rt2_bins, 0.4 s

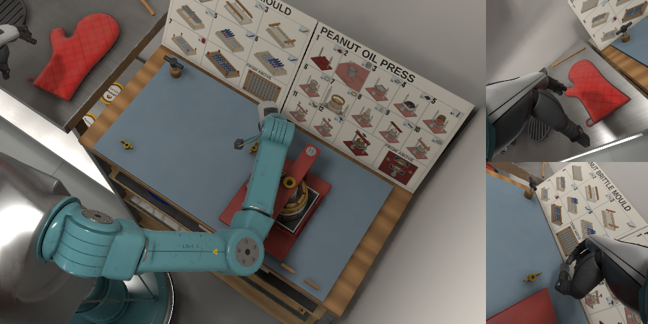R 531 -365 103, 1 -1 -100, 90 43 1, 9, tips 18 29 107, 18 63 108, 7 44 66. L 415 281 192, 0 0 -100, -100 0 0, 96, tips 15 12 123, 21 -106 124, 4 -106 125. Base. Camera -57 -578 1387, 34 16 -92, 42 -91 -1

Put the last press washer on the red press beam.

0 65 119 165 127 127 154 255 128 128 128 128 128 128 128 129 126 128 128 128 128 128 128 0 128 128 128 128 128 128 128 128 128 128 128 128
